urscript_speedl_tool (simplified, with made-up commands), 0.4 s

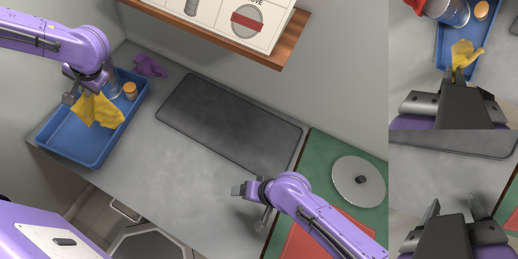R 187 707 137, -22 96 17, 95 25 -17, 70. L -283 537 389, -37 91 17, 83 41 -37, 10. Base. Camera 798, 4 89 45, 100 -4 0

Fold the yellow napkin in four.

right: speedl(in_tool([-0.006, -0.010, -0.004, 0.00, 0.12, -0.32]), a=5)
right: rq_move(66)
left: speedl(in_tool([-0.005, 0.124, -0.066, -0.18, 0.01, 0.01]), a=5)
left: rq_move(235)
set_base([0.000, 0.000, 0.000])
